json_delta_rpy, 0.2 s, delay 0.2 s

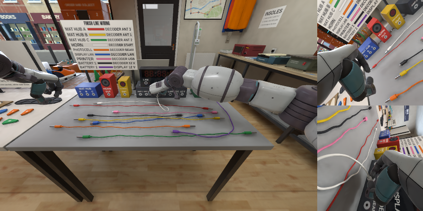R 929 7 51, 66 -4 -75, 7 100 1, 0, tips 24 45 133, 27 73 136, 9 56 78. L 700 496 150, 10 26 -96, -100 1 -10, 5, tips 24 -40 133, 26 -77 135, 9 -54 93. Base. Head 0 33. Camera 268 0 396, 84 0 -55, 0 -100 0

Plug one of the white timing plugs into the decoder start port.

{"right": {"thumb": {"thumb_x": -0.3, "thumb_y": -4.9, "thumb_z": 3.0}, "index": {"index_x": -0.7, "index_y": 5.0, "index_z": 3.0}}, "left": {"grip": 0.05}}
